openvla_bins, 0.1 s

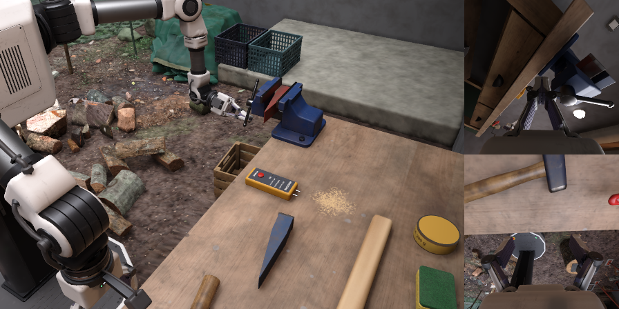R -200 256 621, -1 79 61, -50 53 -69, 96. L 51 -123 1319, 76 46 -46, 43 -89 -17, 0. Camera 1583, 1 -79 -61

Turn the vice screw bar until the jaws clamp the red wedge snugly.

128 128 128 128 128 128 255 124 123 115 122 137 127 0
